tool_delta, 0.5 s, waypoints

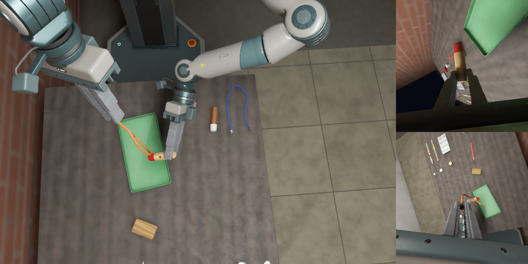R -152 624 208, 22 94 -27, -87 32 37, 10. L -69 1049 222, -22 50 -84, 36 84 41, 24. Camera 2003, 1 96 27, 100 -1 0

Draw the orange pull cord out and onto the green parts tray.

R500500500500500500490 L500499499500500500497
